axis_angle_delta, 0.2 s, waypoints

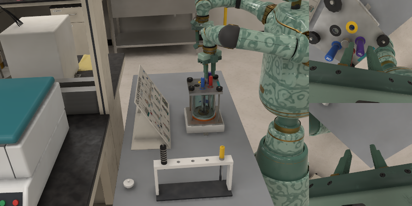R 389 -366 341, 0 0 -100, 88 -48 0, 44. L 386 -91 270, -1 1 -100, -87 -50 0, 31. Base. Camera 616 1402 982, 3 -87 -50, -100 0 -6

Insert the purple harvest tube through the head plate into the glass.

left position: 0.0 0.0 0.0; rotation: 0.31 0.94 0.12 0.1
base: 0.0 0.0 0.0
